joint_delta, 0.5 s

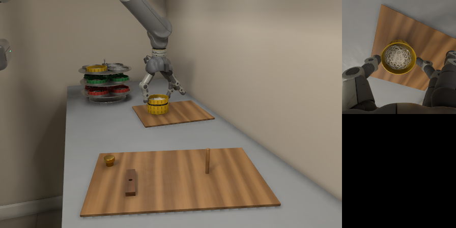R joints 13 62 25 77 -40 56 -11, 712 46 82, -1 7 -100, 98 22 0, 91, tips 0 -60 176, 30 120 161, 0 54 178, -30 114 166. Torso joints 917. Base. Camera 277 -1125 434, 37 87 -33, 92 -39 -1

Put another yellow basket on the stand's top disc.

R486407531593496510542485t500504500i500489507m500495500r500498501 T501 B500500500
